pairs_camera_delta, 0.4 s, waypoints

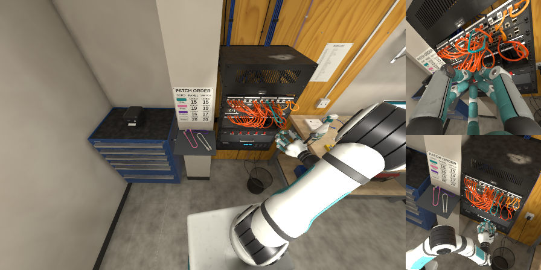R 437 0 760, -29 -62 73, 14 72 68, 20, tips 0 -20 144, 16 -5 143, 10 14 143, -10 14 143, -17 -6 143. Base. Camera 1813, 0 -69 -73

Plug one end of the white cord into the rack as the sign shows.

position x=-62 y=+39 z=+10 rotation rx=+0.7 ry=+0.6 rz=-35.1 grip=+13 thumb thumb_x=+0 thumb_y=-5 thumb_z=+3 index index_x=+8 index_y=-2 index_z=+4 middle middle_x=+5 middle_y=+6 middle_z=+4 ring ring_x=-5 ring_y=+6 ring_z=+4 little little_x=-6 little_y=-2 little_z=+4 | base forward=+0 left=+0 turn_left=+0.0
